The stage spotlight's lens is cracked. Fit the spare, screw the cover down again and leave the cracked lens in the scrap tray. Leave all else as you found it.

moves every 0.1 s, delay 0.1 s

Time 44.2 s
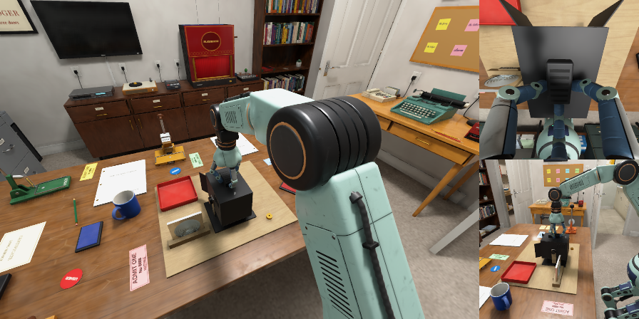C538 R496617374500600500600500491035t500473646i523515646m480511645e530530298

R500487500m514493494
R500484500t500515494m513493494
R500483500
R500489500i483486491
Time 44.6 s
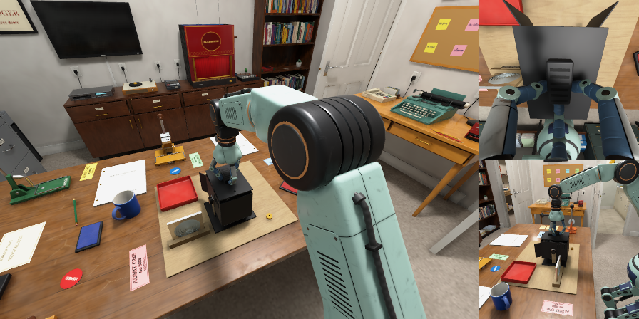C538 R496613374500600500600500491033t500474646i522515646m482511644e531529297

hold
hold
R513496509
R527494519
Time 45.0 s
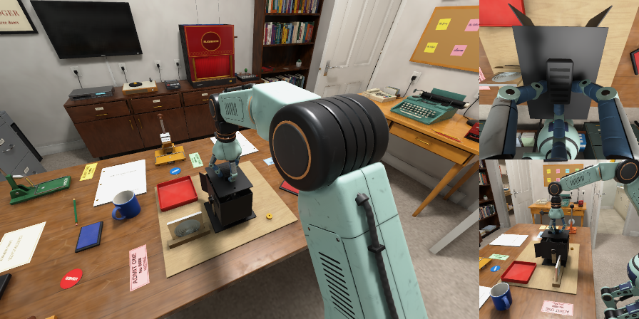C538 R496610374500600500600500491034t500474646i522514646m482511644e531529297

R539496527
R546500533501500500500
R548506534i483485491
R547512533501500500500
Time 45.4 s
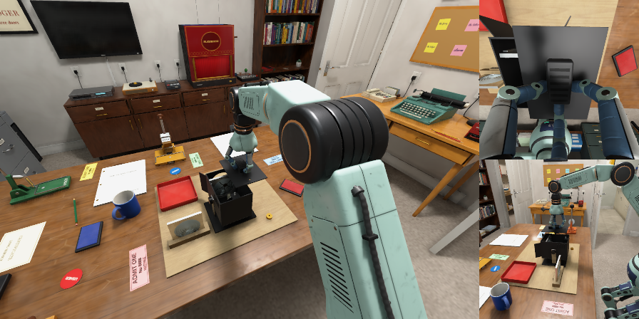C538 R512609385500600500600500491033t500474646i522514646m482510644e536532303

R540527528
R530541521502500500500
R517552512
R508558505501499500500
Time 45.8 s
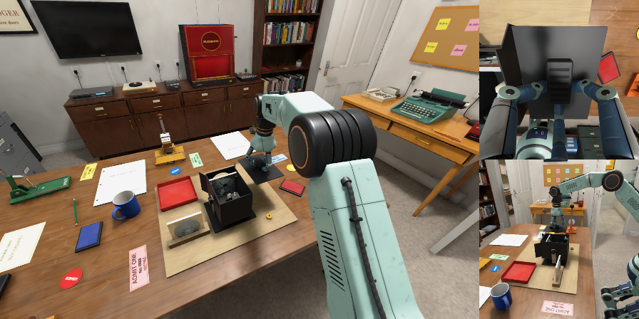C538 R530620397499600501600501491033t500474646i523514646m482511644e541540312

R501557501i483484491
R500555499501500500500
R499544499
R499532499
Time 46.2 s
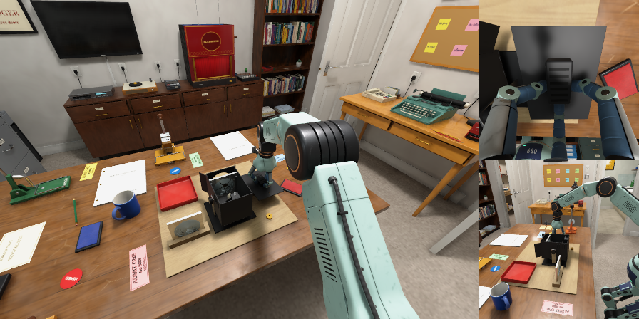C538 R532645399499600502600501492033t500473646i523513646m482511644e541548319

R500521499
R500514499
R500507500
hold
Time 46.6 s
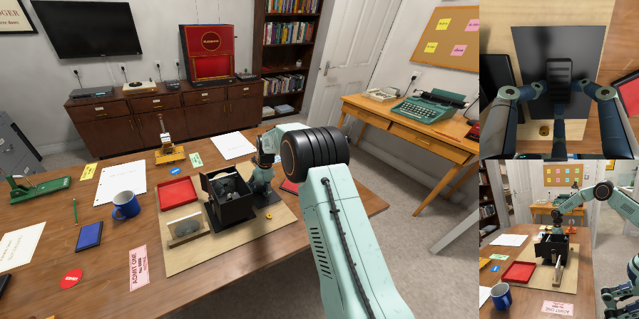C538 R532656399499600502600501492033t500473646i523513646m482511644e541552322

Ri483484490m511493495
hold
R500502499t500512495i486489493m508495496
Rt500504499i495496498m503498499
Rt500499500i501501500m499501500
Rt500497500i503501500m497502500
Rt500495500i504502500m496503500
